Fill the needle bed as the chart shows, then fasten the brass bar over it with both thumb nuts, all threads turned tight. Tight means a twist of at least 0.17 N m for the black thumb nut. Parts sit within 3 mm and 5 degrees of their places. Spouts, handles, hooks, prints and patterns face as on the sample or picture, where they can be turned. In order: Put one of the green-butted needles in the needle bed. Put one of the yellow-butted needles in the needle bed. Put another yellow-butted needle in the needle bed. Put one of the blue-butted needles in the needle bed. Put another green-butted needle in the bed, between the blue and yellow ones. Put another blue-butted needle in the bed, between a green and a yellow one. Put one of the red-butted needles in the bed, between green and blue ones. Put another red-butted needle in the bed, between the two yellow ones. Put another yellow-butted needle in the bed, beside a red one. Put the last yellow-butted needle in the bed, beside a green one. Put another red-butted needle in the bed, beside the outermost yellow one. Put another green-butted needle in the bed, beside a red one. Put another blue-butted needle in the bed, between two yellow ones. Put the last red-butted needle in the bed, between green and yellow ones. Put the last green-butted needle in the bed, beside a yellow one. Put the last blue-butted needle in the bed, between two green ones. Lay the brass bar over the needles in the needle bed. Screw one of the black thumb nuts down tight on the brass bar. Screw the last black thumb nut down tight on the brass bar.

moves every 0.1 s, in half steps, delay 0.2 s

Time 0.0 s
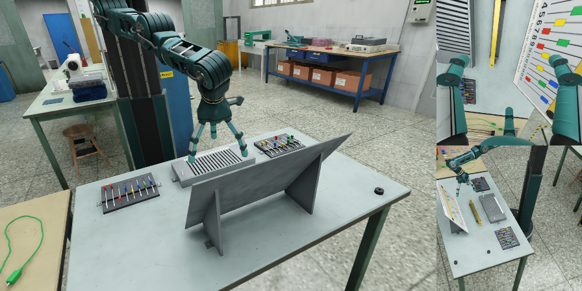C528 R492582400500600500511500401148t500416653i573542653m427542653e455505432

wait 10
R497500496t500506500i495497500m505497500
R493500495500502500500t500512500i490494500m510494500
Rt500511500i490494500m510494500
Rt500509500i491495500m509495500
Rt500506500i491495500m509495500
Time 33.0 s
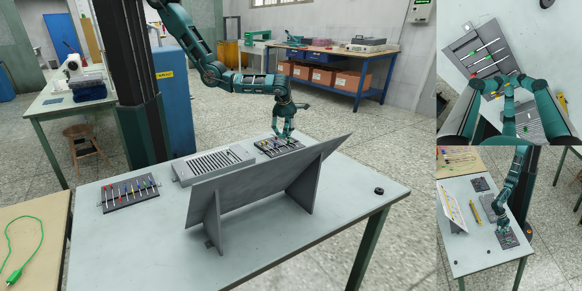C528 R563614481504600494451497413003t500490651i507504651m492505652e491549493

R471488453459424489500
R470496459460420493500
R469500467461420497500i495497497m508494495
R467502476464418501500m508494495
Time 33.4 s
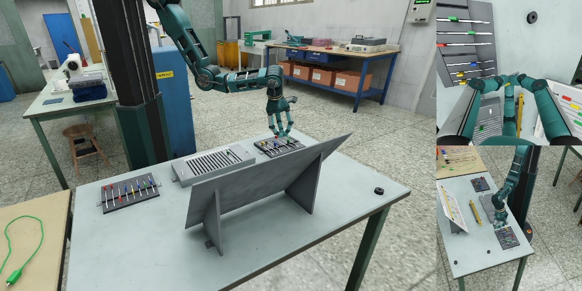C528 R558608470521594473496473404003t500490651i507504651m492505652e484553495

R463502485466416504500m508494495
R458506492467416508500m508494495
R451510497470416514500m508493495
R443514503473416517500m508493495
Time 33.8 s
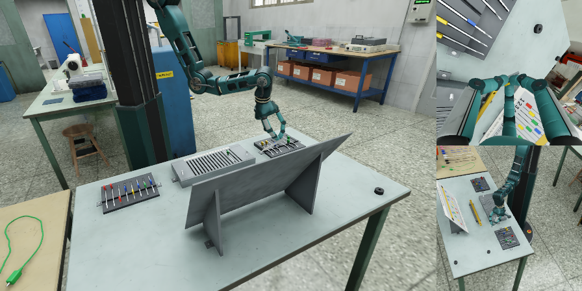C528 R551608464540586468548450428003t500490651i507504651m492505652e477557498

R436516504473416521500m508493495
R428520507476418525500m508493495
R420520507479418530500m508493495
R408518507482418534500m508493495
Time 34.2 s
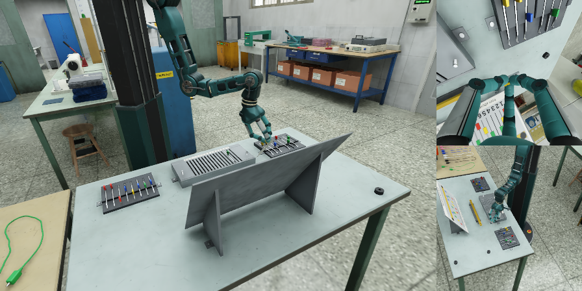C528 R539611465548585478583448481003t500490651i507504651m492505652e467560502

R398512507485420537500m508493495
R389506507487424541500m508493495
R385502505490428545500i496497498m508493495
R389502503494434544500i496497498m508493495
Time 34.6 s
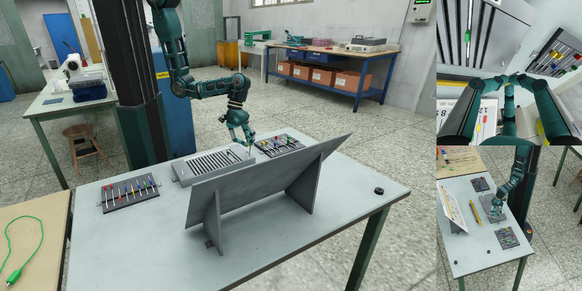C528 R520615467536593492587470538003t500490651i507504651m492505652e456562507

R403502502497448537500i496497498m508492495
R429506501499464529500i496496498m508492495
R457514500499478518500i496496498m508492495
R482522499i496496497m507492494
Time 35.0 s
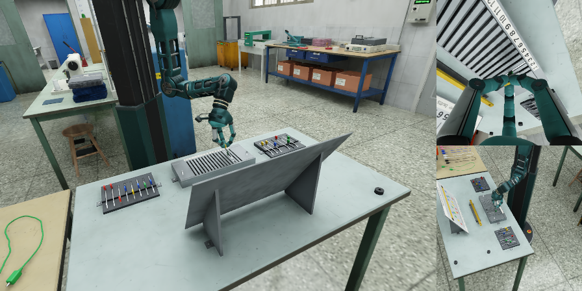C528 R496615468509600498565496576003t500490651i508504651m492505652e444562512

R494526501i496496497m507492494
R500520502i496496497m507492494
R500510502i496497498m507492495
R502504500i496497498m507492495
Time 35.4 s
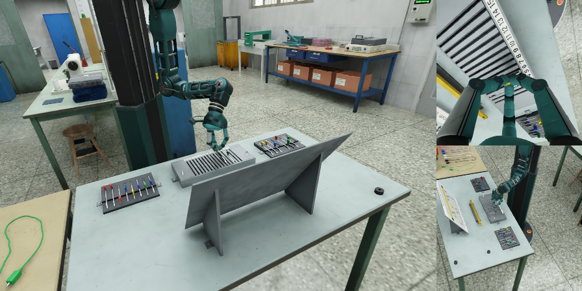C528 R490619468501600498557501582003t500490652i507504651m492505652e442562514

Rt500507497i496497498m507492495
Ri496497498m507492495
Ri496497498m507492495
Ri496497498m507492495
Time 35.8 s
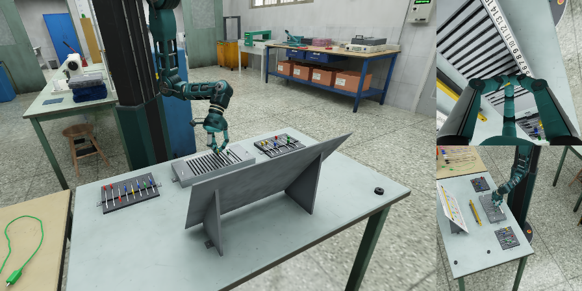C528 R490621468501600498557501582003t500490652i508504651m492505652e442562514

Ri496497497m508492494
Ri496497497m508492494
R498502502498498500500t499508496i497497498m507492495
R499506504i497497498m507492495
R498510502i497497498m507492494
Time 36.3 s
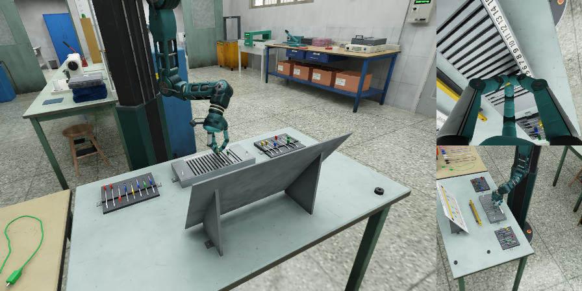C528 R490621468501600498557501582003t500490652i508504651m492505652e442562514

R500510500i497497498m508491494
R500512500t499507496i497497498m508491494
R502508500i497497498m507491495
R500504500i497497498m507491494
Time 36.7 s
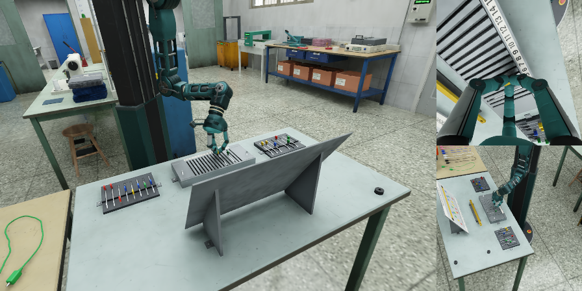C528 R490622468501600498557502582003t500490652i508504651m492505651e441562514

Ri497497498m507491494
Ri497497498m507491494
R500500500i497497499m507491495
Rt500504498i498498499m504495497
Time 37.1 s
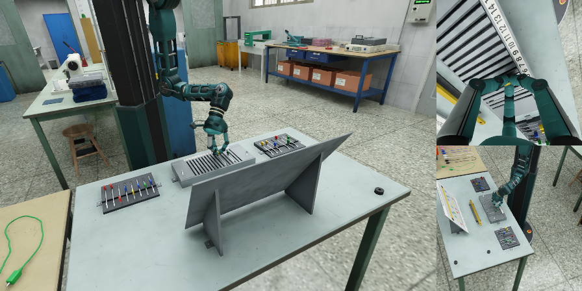C528 R490624468501600498557502582003t500490651i508504651m492505651e441562514

Rt500501500i499500500m500499500
R500502500t500499500i501500500m499500500
Rt500498500i502501500m499501500
Rt500498499m499501499
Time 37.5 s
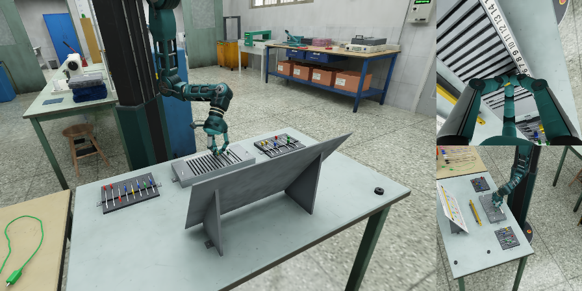C528 R490624468501600498557502582004t500490652i508505651m491505652e441562514

Rt500498500i503501500m498501500
Rm499501500
Rt500499500i502501500m498501500
Rt500498500i502501500m498501500
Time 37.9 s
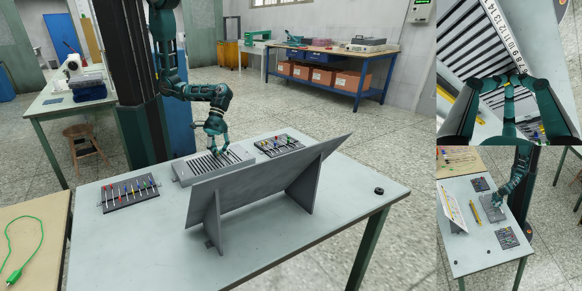C528 R490624468501600498557502582009t500487652i510506651m489506652e441562514

Ri502501501m498501501
R500496500t500498501i502501501
R500492500
R500484500
R500476500
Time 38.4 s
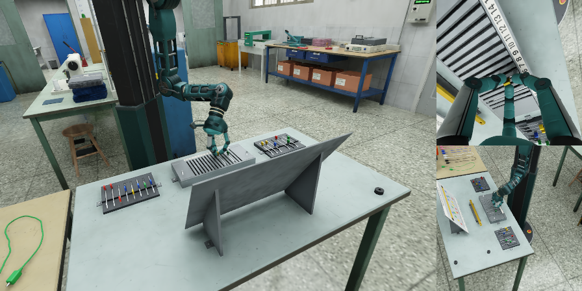C528 R490623468501600498557502582014t500484652i513507652m487508652e441562514

R495474495500502500500
R483480487500508500500
R465490474500516500500
R441496456502524500500
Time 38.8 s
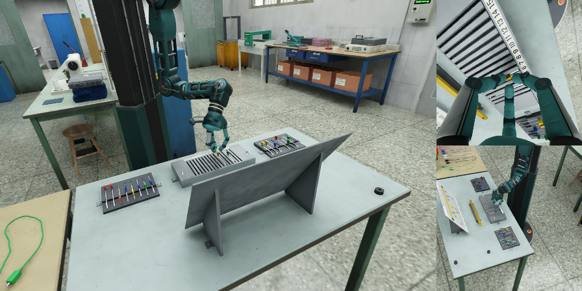C528 R489619467501600497558502582015t500484653i513507652m487508653e441562514

R420500442502532500500
R408502434500536500500
R401502431498538500500
R401500427500540502500
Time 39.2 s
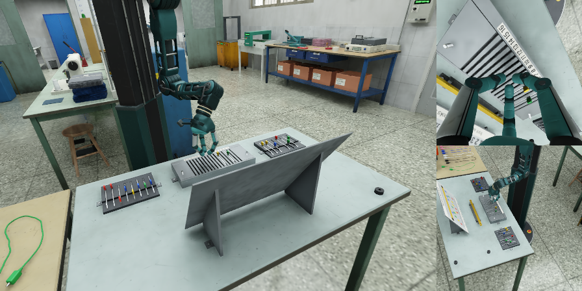C528 R476618458501600499572500569015t500484653i513507652m487508653e441562517

R401500427500542502500
R400500425500540502500
R401502427500540502500
R400502425498540502500
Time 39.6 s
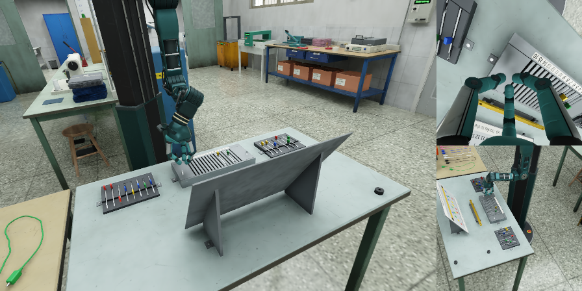C528 R455618443501600499589499545015t500484653i513507652m487508653e447562515

R401500427498540502500
R401500427500540502500
R405500428501540504500
R412500435501536504500
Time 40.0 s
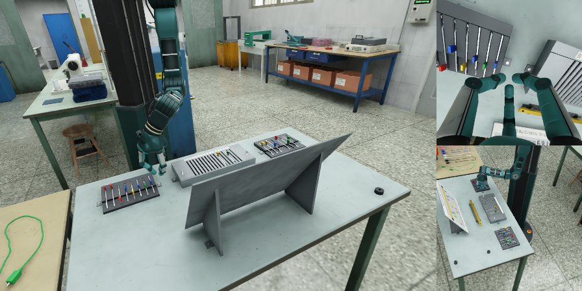C528 R434619428501600499598499518015t500484653i513507652m487508653e449562500

R431506448500528502500
R455518466500518502500
R476528482500510502500
R491536494
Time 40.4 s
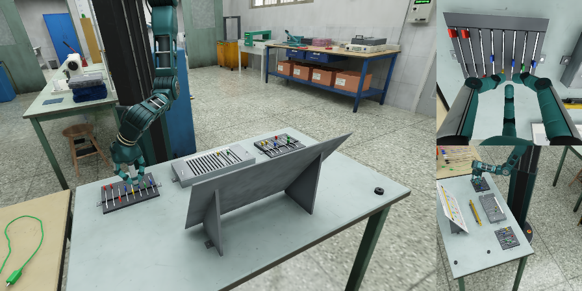C528 R417620416500600500600500495015t500484653i513507652m487508653e445557482

R498534500498502500500
R500524500
R500512500
hold
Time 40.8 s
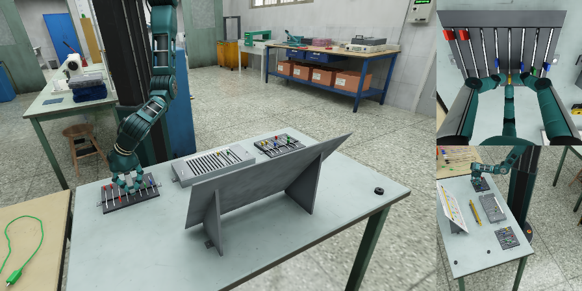C528 R415627415500600500600500491015t500484653i513507652m487508653e443555477

hold
hold
Rt500505500i496498500m505497500
hold
Rt500505500i496498500
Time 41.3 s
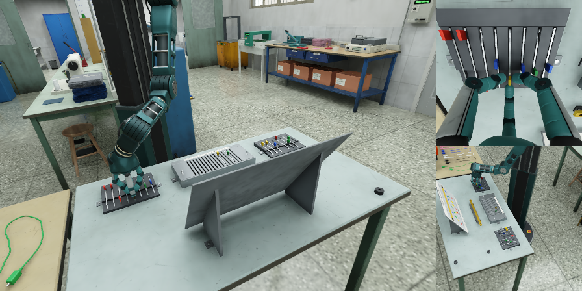C528 R415628415500600500600500491015t500484653i513507652m487508653e443555477

Rt500505500i496497500m501499500
R500500500t500505500i499500500
Rt500503498i496498497m506497497
Rt500505496i492496495m509495495
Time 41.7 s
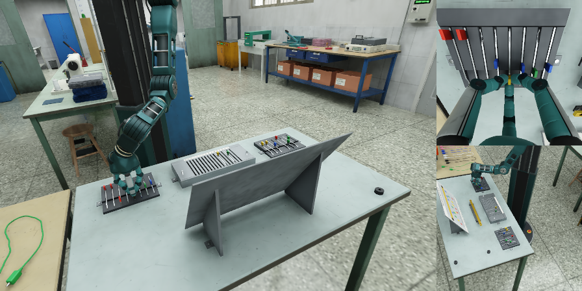C528 R415628415500600500600500491006t500490653i510506653m490506653e443555477

Rm509495495
R500498500
R500490502
R500476502m506497497
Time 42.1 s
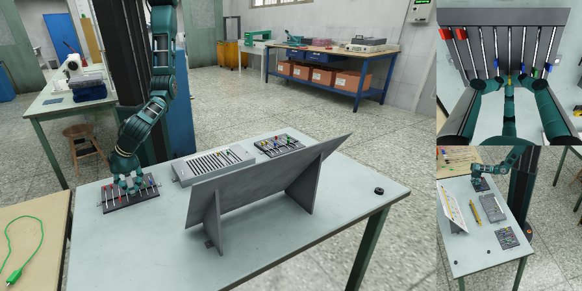C528 R415628414500600500600500491004t500490652i509505652m491505652e443555477

R500458502
R504446499498504498500
R513446495491512496500
R529450491484524491500
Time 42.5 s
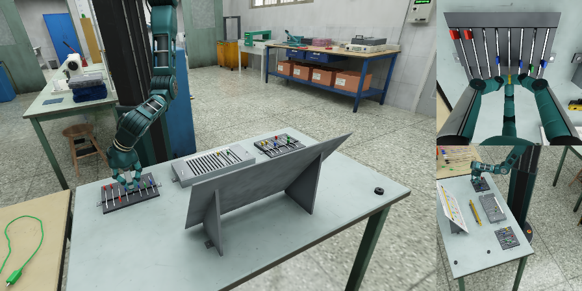C528 R415621415500600499600500491003t500490652i509505652m493504652e444556478

R548452485473542485500
R559460481465556478500
R564474484463568474500
R563488488464574470500t500506497i492495495m506497497
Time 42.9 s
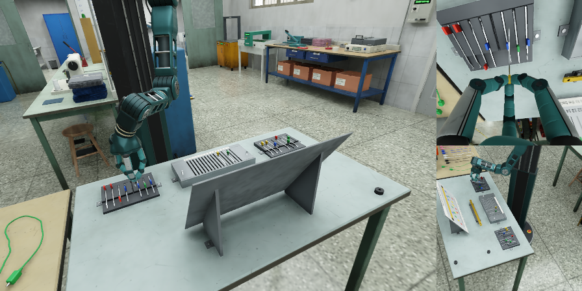C528 R423610412506598483595489469003t500490652i509505652m493504652e445557481

R556496494468578469500i491494495m507497497
R549498501474580468500t500507497i490494494m507497496
R543498510478580468500t500506497i492494495m505498497
R538500519481582465500t500505498i493495496m504498498
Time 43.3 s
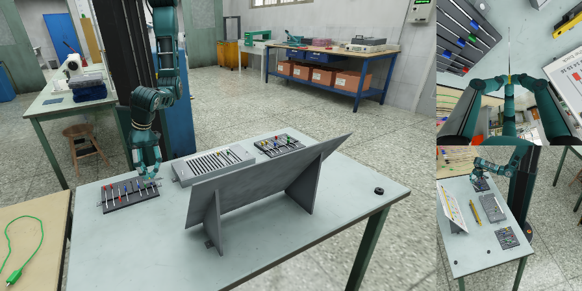C528 R436608409508589455562460432003t500490652i509505652m493504652e447559487

R531506527487582464500t500506497i492494495m505498497
R531514535493582465500i491494495m506497497
R531520543497582464500t500507496i491493494m507497496
R530524551502582465500i491493494
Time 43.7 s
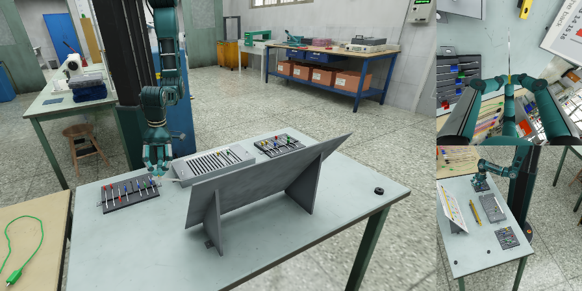C528 R443608413498582443503443418003t500490652i509505652m493504652e448561496

R532526559507582464500i491493495m506497497
R537522568513582463500i491493494m506497497
R541514576517582462500i491493494m506497497
R546508583524580463500i491493494m506497497
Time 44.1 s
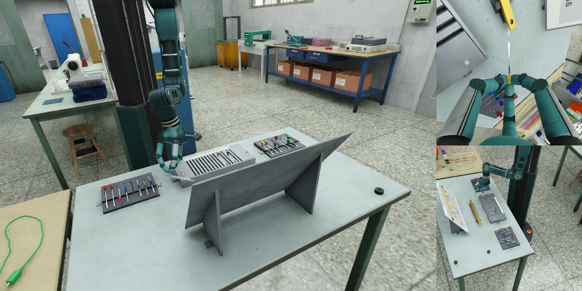C528 R450613424486585450443452434002t500491652i509505652m493504652e449562506

R554504590528576464500i491493494m506497497
R558500593532572465500t501507497i491493494m506497497
R558500593534566467500t501507497i491493494m506497497
R552502580532556474500t501507497i491492494m506497497
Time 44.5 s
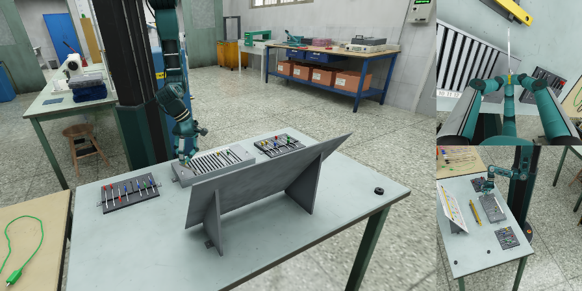C528 R461615443487596474406480472002t500491652i509505652m493504652e448562517

R537506558523540481500t501507496i491492494m506497497
R523512536514524487500t501507496i491492494m506498497
R511522516507510495500t501505497i494494496m502499499
R503526504504502497500t501505498i494494496
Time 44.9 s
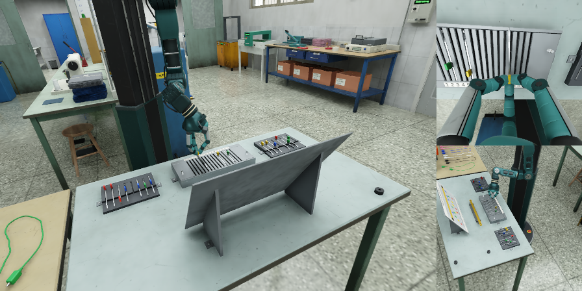C528 R471616458499600496400499506002t500491652i509505652m493504652e447561526

R500520500i493494495
R500510500i493494495
R500504500t501505497i493493495
Rt501505497i493493495
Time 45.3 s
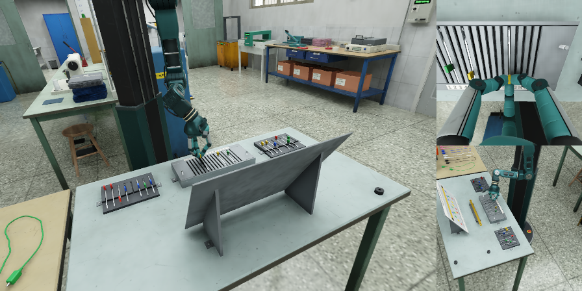C528 R472620459501600499400501509003t500490652i509505652m493504652e447561527

Ri493493495
Ri493493495
Ri493493495
Ri493493495
R500500500498500500500i493493495
R500502502493502497500i493493495
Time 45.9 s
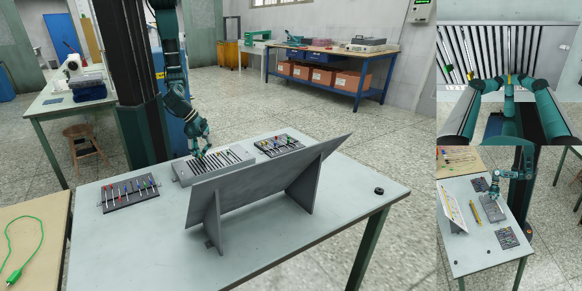C528 R472621459501600498400501508003t500490652i509505652m493504652e447561527

R498504502491502498500i493493495
R498508502t501506497i493493495
R500510500t501506497i493493495
R500512500t501506497i493493495
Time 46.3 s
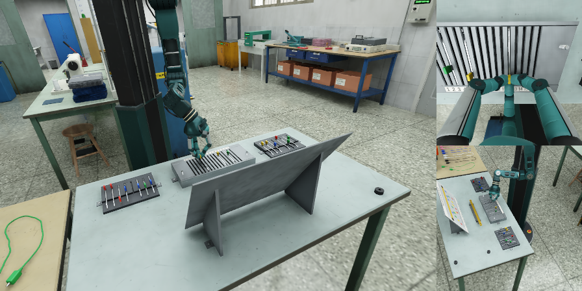C528 R472621460502600494400503509003t500490652i509505652m493504652e447560530

R500510500i493493495
R500506500i493493495
Ri493493495
Rt501506497i493493495
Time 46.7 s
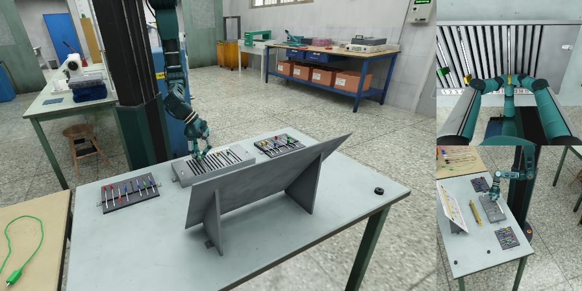C528 R472624460502600494400503509003t500490652i509505652m493504652e447560530

Rt501506497i493493495
Rt500504498i496495497m502499499
Rt500501500i499499500m501500500
R500502500t500499500i501500500m499500500
Rt500498500i501501500m498501500
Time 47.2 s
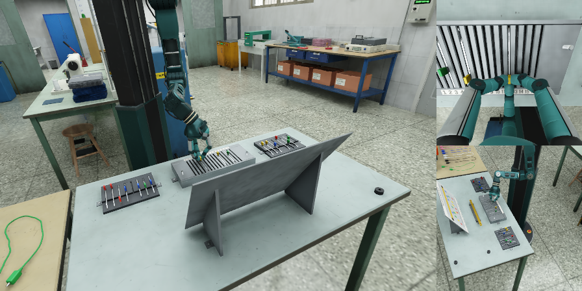C528 R472624460502600494400503509003t500490652i509505652m492504652e447560530

Rt500498500i501501500m498501500
Rt500497500i502501500m497502500
Ri502501500
Rm497502500
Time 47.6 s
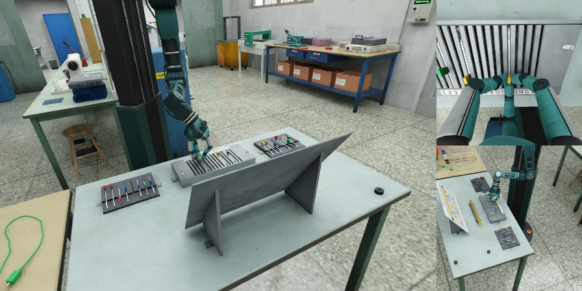C528 R472624460502600494400503509007t500488652i511506652m491505652e447560530

Rt500499500i502501500m497502500
Rt500499500
hold
Rt500499500
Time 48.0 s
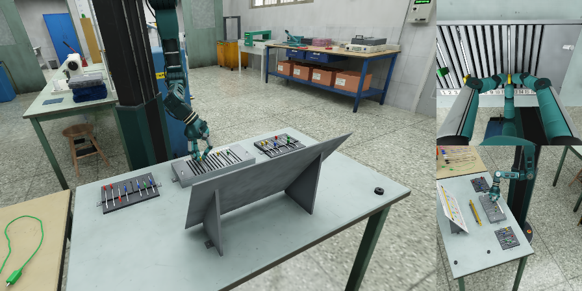C528 R472624460502600494400503509013t500486652i513507652m488507652e447560530

R500498500
R500494500
R500486500
R500476500
R495472497500504498500
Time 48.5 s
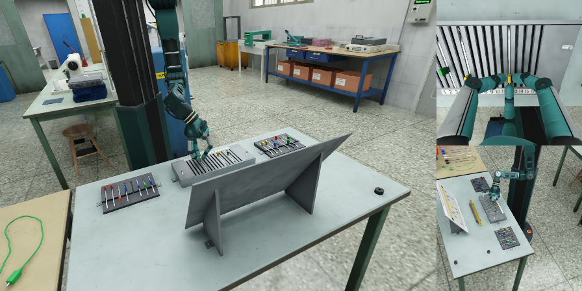C528 R472623460502600494400503509015t500485652i513508652m487508652e447560530

R484478489502510498500
R467490476502522500500
R445496457502538500500
R424500443502552500500
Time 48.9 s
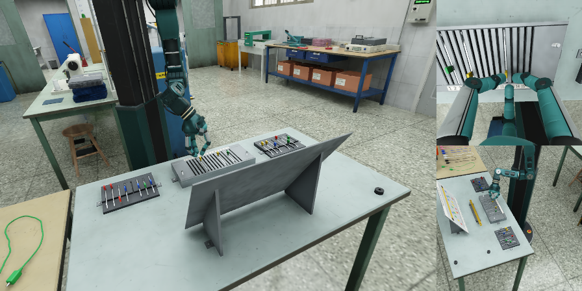C528 R470618458503600494401504514015t500485652i513508652m487508652e448560530

R410502434504562499500
R403502427504566501500
R400502425504566501500
R403502429504566501500
